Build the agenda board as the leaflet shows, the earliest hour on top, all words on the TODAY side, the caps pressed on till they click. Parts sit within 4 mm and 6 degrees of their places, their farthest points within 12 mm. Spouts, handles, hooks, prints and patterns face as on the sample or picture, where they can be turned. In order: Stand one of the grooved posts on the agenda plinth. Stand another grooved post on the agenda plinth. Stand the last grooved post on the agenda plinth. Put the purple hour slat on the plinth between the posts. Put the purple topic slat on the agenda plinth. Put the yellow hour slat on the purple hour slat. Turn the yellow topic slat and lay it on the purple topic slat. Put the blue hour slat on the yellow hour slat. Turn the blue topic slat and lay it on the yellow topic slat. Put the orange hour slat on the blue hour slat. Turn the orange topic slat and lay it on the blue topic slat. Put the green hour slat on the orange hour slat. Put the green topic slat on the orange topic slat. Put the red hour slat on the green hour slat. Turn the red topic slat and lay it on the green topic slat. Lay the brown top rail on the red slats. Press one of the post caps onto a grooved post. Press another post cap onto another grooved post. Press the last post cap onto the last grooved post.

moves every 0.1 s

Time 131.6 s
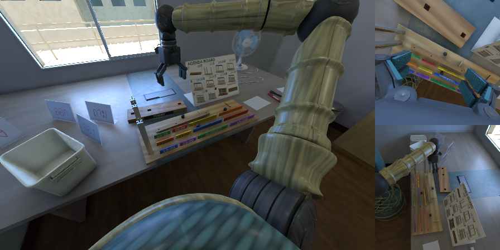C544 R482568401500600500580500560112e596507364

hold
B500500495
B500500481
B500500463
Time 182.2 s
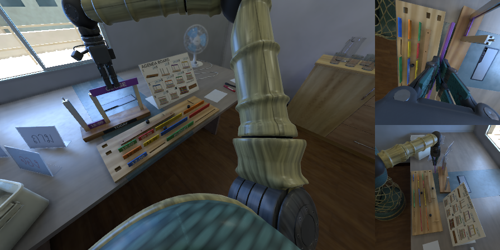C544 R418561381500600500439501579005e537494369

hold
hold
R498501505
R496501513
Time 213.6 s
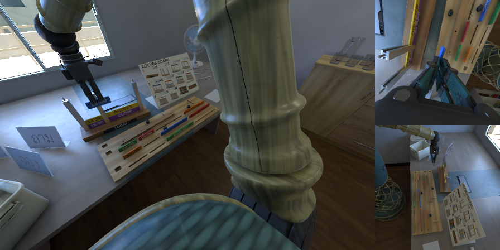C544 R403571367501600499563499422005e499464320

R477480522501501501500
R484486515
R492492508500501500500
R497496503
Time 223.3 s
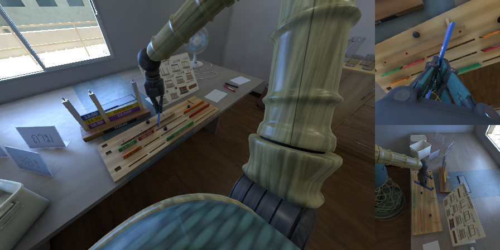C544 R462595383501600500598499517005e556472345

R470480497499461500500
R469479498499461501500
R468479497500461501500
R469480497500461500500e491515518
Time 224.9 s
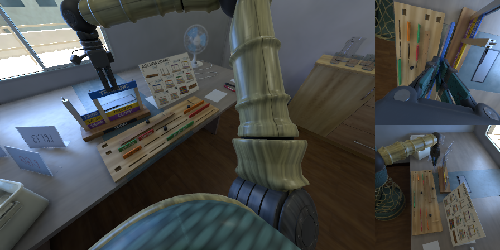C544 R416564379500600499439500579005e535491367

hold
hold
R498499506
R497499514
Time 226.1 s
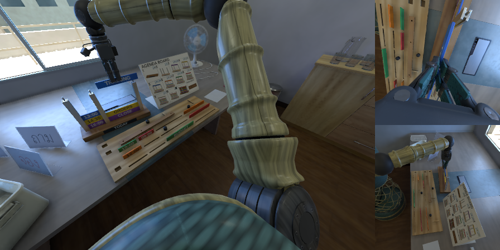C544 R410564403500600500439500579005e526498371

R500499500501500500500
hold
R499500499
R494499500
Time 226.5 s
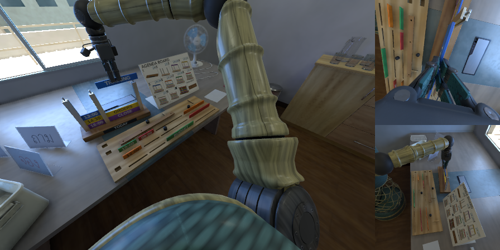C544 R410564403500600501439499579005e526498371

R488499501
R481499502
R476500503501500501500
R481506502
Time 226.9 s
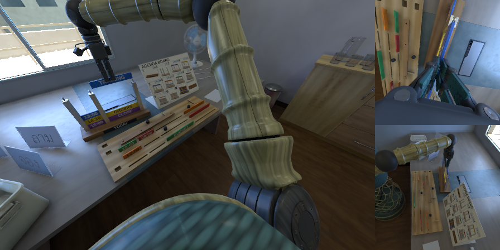C544 R402565404500600501438499579005e518499370

R490511500
R496513500
R499512500e500507505
R500510500
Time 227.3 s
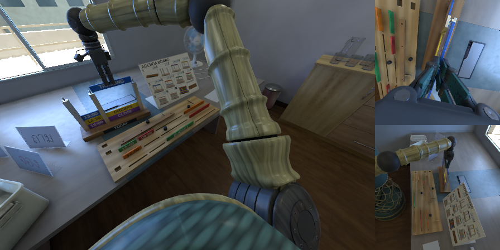C544 R400570405499600502439498579005e516501371

R501508500
R500504499
hold
hold
hold
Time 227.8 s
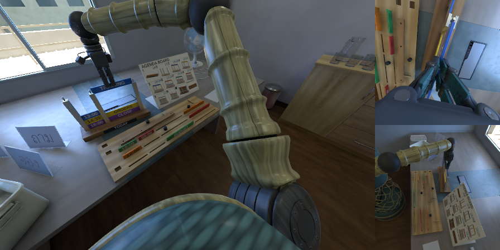C544 R400572405499600502439498579005e516502372

R500506500
R500515500
R500526500
R500534500
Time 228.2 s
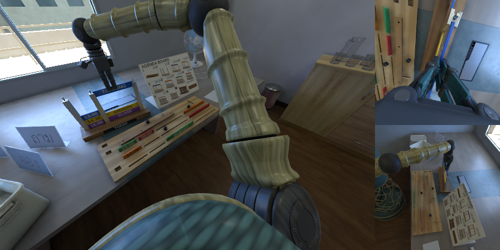C544 R400578405499600502439498579005e516504373

R500538499e499515509
R500538499e499516510
R500535500
R500531500
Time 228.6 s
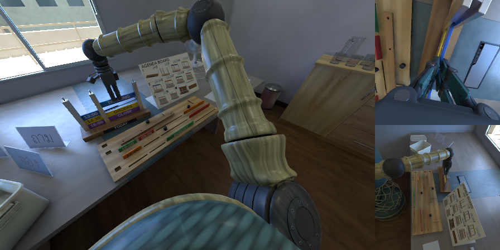C544 R400593404499600501439498579005e514510376

R500523500
R500514500
R500505499
R500501499
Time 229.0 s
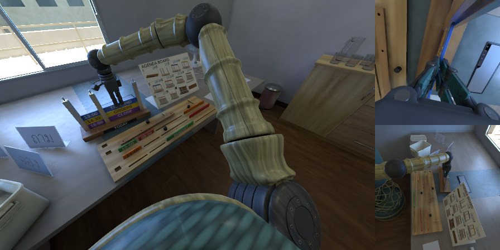C544 R400602404499600502439498579005e514512378

hold
hold
R500499500500500500518
hold
hold
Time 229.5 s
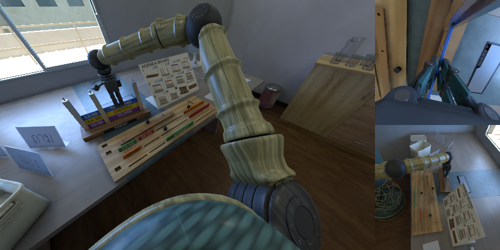C544 R400602404499600502439498579010e514512378

hold
R500499500
R500493500
R501485498
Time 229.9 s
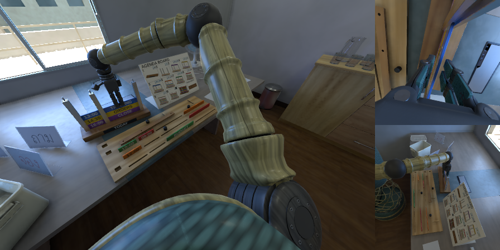C544 R400601405499600501439498579024e514512377

R506479491e510491497
R513479483e518488497
R522486472e525483495
R528493461e530482494
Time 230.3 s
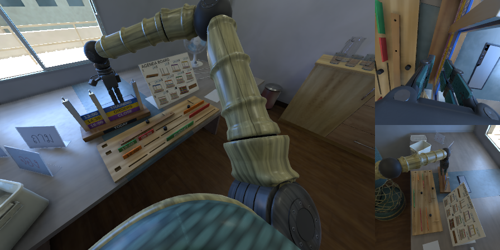C544 R406594397499600502439498579024e521506375

R529500456e530485495
R528506455499499499504e525488495
R524513455499498499500e519491496
R520517454499498499500e513493496
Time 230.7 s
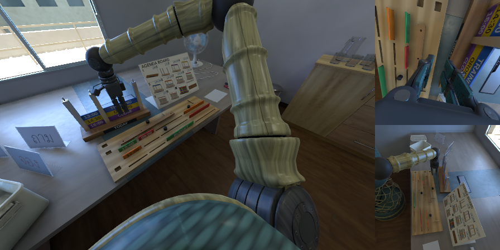C544 R417595380499600502438498578027e532500373

R519519454498497499500e509494497
R518520454498497499500e506495497
R518521454499497499500e502496497
R517522453499497499500e500496497
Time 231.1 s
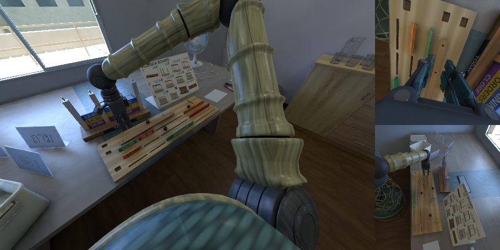C544 R425603360499600501435499576028e535497371

R517522455499498500500e497496497
R516525458499498500500e493497498
R512530468499498499500e487502501
R508533479499498499500
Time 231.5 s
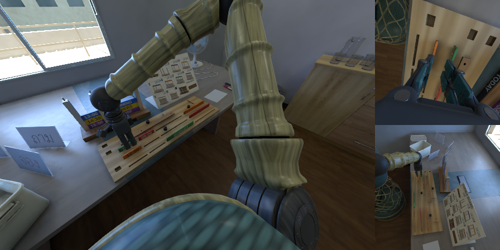C544 R433616340500600501432500573028e531496370

R504527490
R501518497
R500509499
R500503500
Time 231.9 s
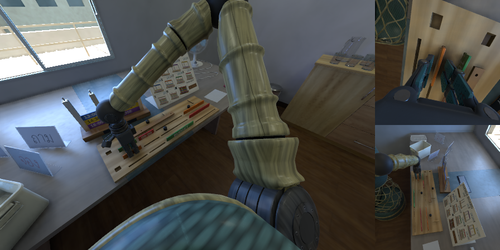C544 R434625338500600500431500572028e527498371

R500500500
hold
R500500500500500500472
hold
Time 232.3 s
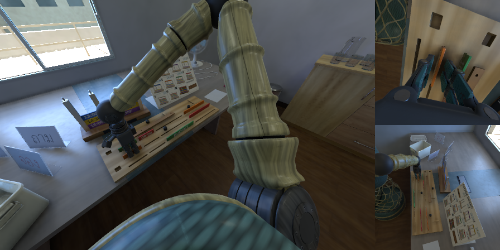C544 R434625338500600500431500572022e527498371

R500499500
hold
R499498499
R500493499
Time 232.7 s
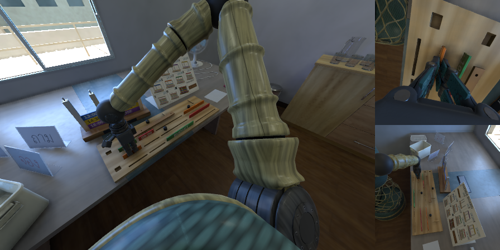C544 R434624338500600500431500572005e527498371

R500484500e509496498
R497471501e514493496
R493461503e514489493
R483458508500501500500e506489493
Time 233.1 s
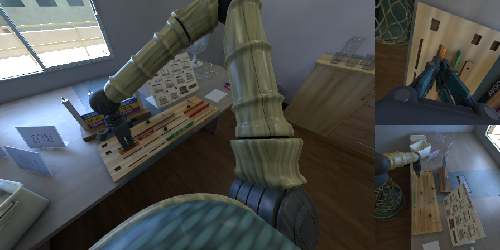C544 R433615338500600500431500572005e532494369

R472460513500502500500e494492494
R464463517500502500500e485495494
R462466518500502500500e481497494
R462467518501502500500e478498494
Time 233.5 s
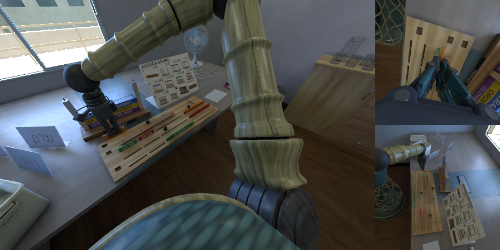C544 R419596345500600499433501574005e528492367

R462467518501502500500e477498494
R461467517500503500500e476498493
R461467518e475498492
R461467518501502501500e474498492
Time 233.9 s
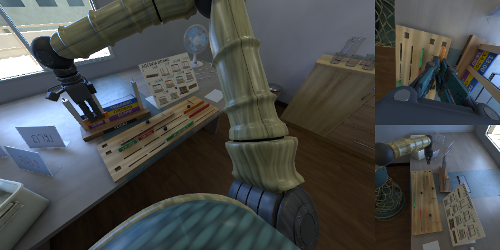C544 R402581353501600499436501576005e517491364

R462467517501503501500e473499492
R465469516
R468472515500502500500
R476480511
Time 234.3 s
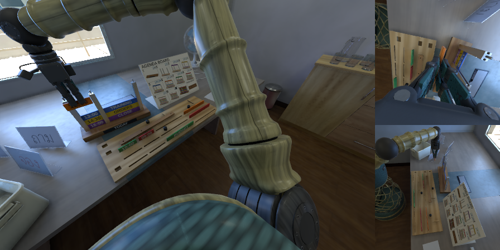C544 R388569360501600500438501578005e505492360

R485488507
R494494503
R499497501
R500500500
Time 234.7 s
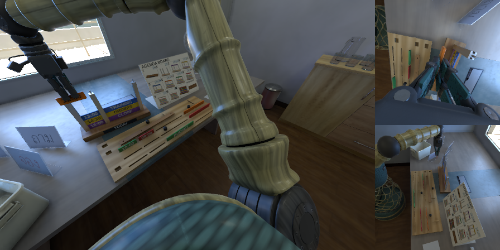C544 R382564362501600500439501579005e501492358

hold
hold
hold
R497499504
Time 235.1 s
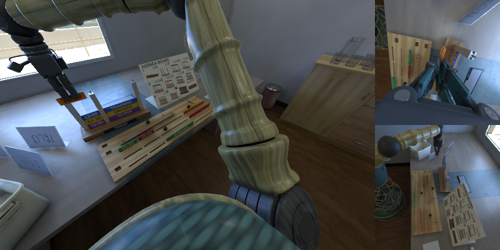C544 R382564363501600500439501579005e501492358

R493498511
R487496521e488510503
R482495529e483514503
R480497534e479515502
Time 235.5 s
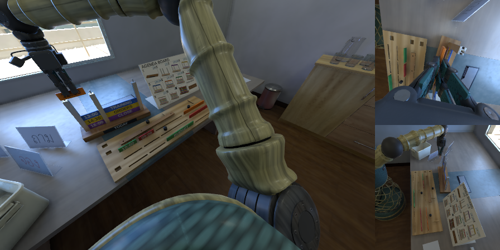C544 R377563371501600499439501579005e496496359

R480499533501500501500e479515501
R486507523e484514503
R492516512
R497517504
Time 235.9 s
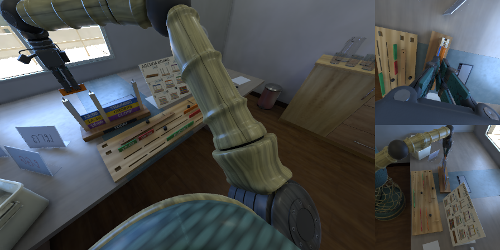C544 R371566381500600500439501579005e489502360

R499514501
R500512499
R500510499
R500506500
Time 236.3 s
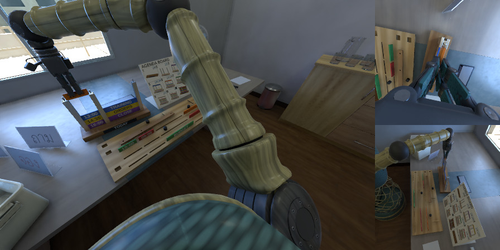C544 R370571382500600500439500579005e488503361

hold
hold
hold
R500507500
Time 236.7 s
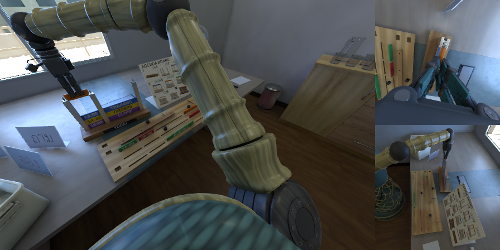C544 R370572382500600500439500579005e488503362

R501516499
R500526500e499509507
R500533500e498513509
R500536500e498513508
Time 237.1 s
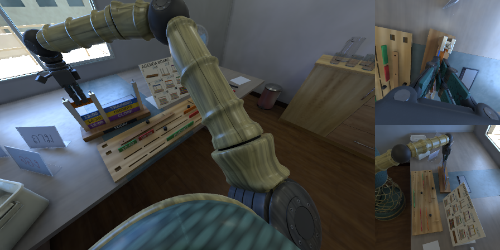C544 R370585382500600500439500579005e488507364

R500534499e497512506
R500523499e498508504
R501514500e499505503
R501507500e499503502
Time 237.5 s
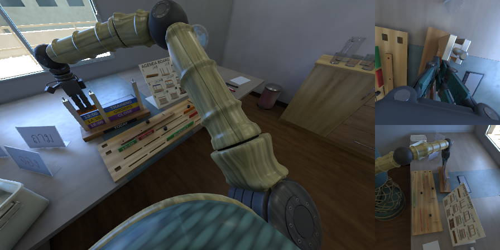C544 R371594382500600500439500579005e487511366

Re499501501
hold
hold
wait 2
R500499500500500500518
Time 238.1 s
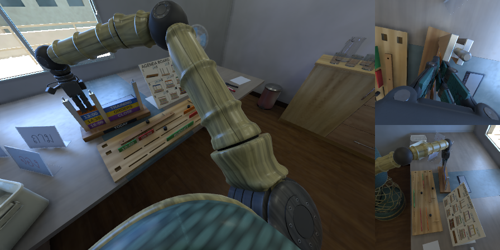C544 R371594382500600500439500579005e487511366

hold
hold
hold
R500496499
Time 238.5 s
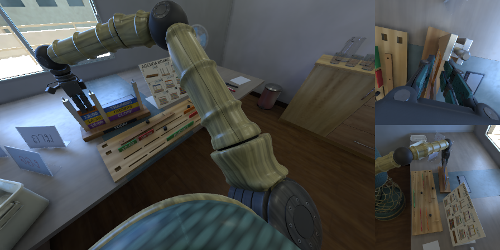C544 R371594382500600500439500579024e487511366

R500489499
R503482495
R510478487
R519481476e520481497
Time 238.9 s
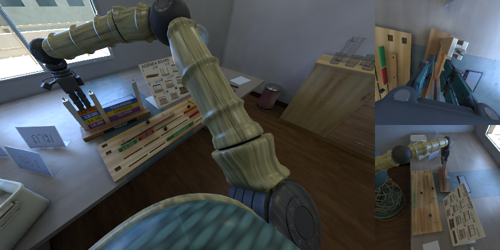C544 R373588379500600500439500579024e490506365

R527489465e527479498
R536498466e533480501
R544502479e540484505
R549506496499499499490e544491510
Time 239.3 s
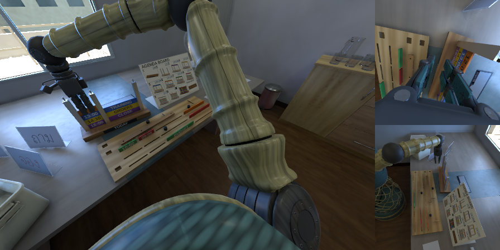C544 R388585367500600501439499579024e505498365

R549509512e545499513
R548511522e545504515
R548511525500499500500e546506514
R547511525e545506512
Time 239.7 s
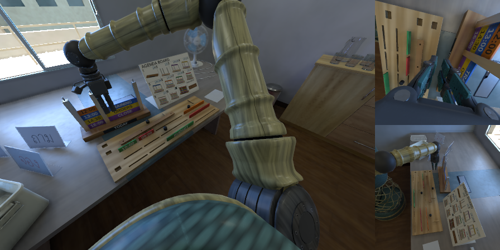C544 R409589374500600501437499578014e525498371

R547511525500499499500e544508511
R547511526500499499500
R547511526499499499500
R547510525500498499500e544512507
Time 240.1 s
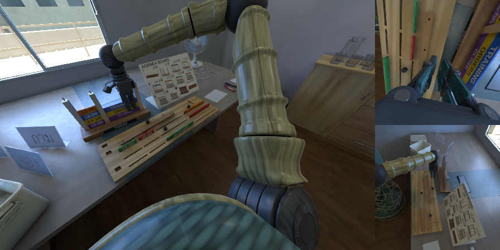C544 R430595386500600500436500577014e545502375

R546511525e545514506
R547511525500499500500e544514503
R547510525e543514501
R547510524500499499500e542516501
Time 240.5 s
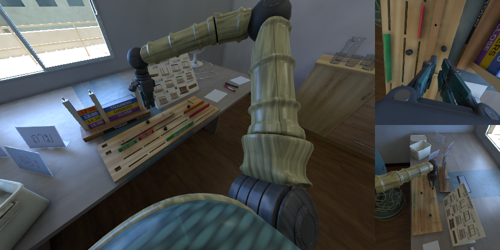C544 R448599395499600500435500576014e565508377

R546511525e541517500
R546512525500499499500e541517498
R546510524e540518496
R546510524500499499500e539519495
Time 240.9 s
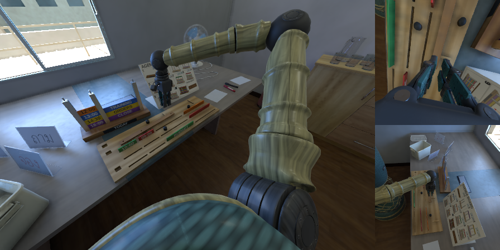C544 R471604408500600500434500575014e583517376

R547511525e538520494
R547511525501499500500e538521493
R547510525501498500500e536522492
R546511525e533523492
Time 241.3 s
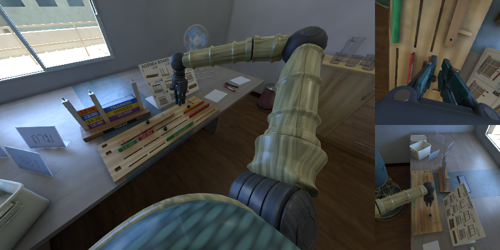C544 R492609419499600500432500573014e601527373

R545513525500499499500e530523492
R539518521e524522494
R529527515
R517528509
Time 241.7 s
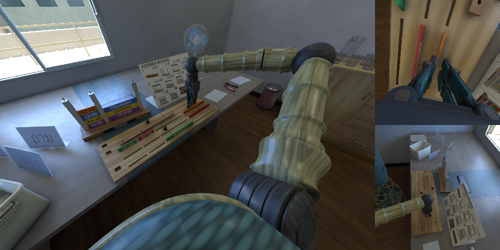C544 R509618428499600499431500573014e612536370

R506523504
R500513501
R499505499
hold
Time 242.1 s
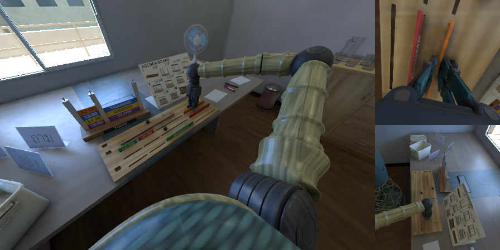C544 R511625429500600500431500573014e612538371

hold
hold
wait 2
R499498499
hold
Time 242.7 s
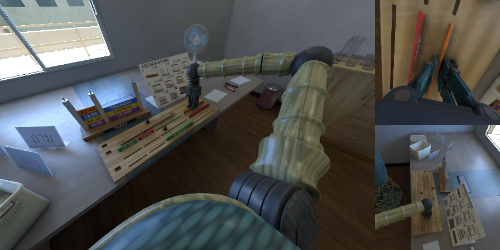C544 R510625429500600500431500573014e612538371

R499499499500499500500
hold
hold
R500499500500500500486
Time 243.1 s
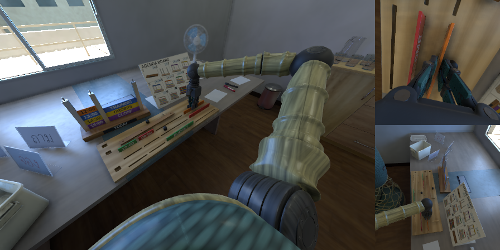C544 R510625429500600500431500572014e612538371

hold
hold
hold
R500498499
R500492499
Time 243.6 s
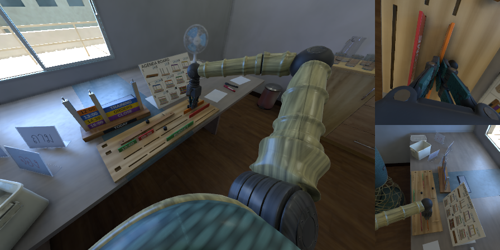C544 R511624429500600500431500572005e612538371

R499483499
R497472499500502500500e501494497
R494464499500506500500e499490497
R485463497500519500500e489481500
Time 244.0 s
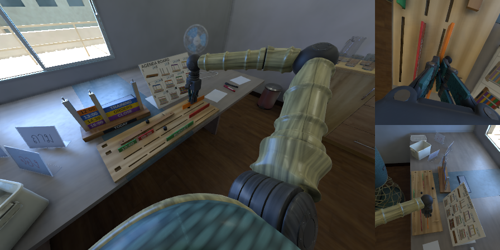C544 R509612429499600500437500578005e612535370

R474466494500532499500e479473503
R467473492500538499500
R465478491500540500500
R466479492500541501500e471471502
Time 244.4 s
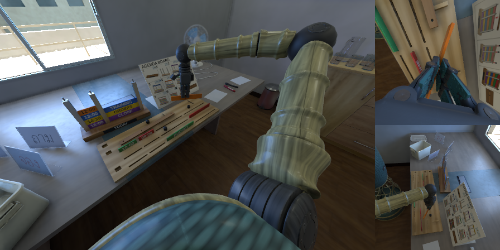C544 R495601425500600500490500599005e601523371

R467479493500542500500e470473501
R466479493500542500500e468471499
R465479492500541500500e468471497
R466478491500541500500e467471496
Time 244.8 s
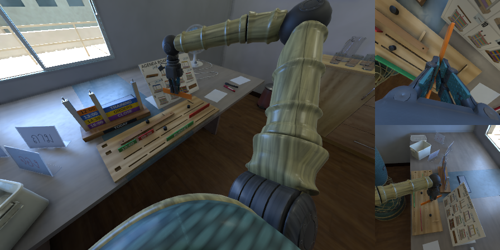C544 R480591422501600500551500586005e587510371

R467479492500542500500e467471494
R466480492500542501500e466471492
R466479492500541501500e464472491
R466479492500541500500e463472489
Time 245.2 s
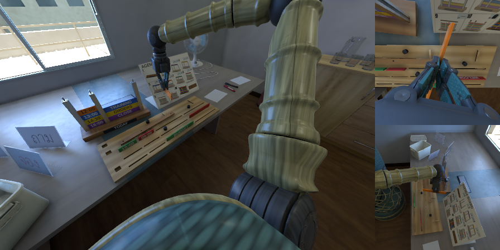C544 R465583419500600499592500539005e571497367

R466479493500542500500e462473487
R466479492500542500500e462474485
R467479492500541500500e462475483
R467479492500541500500e461476482
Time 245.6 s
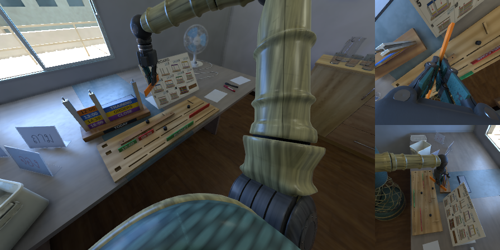C544 R450574416501600499597499476005e554485361

R466479492501541500500e460477480
R468480493501539500500e461480480
R471482493500535500500e465484481
R479487495500526500500
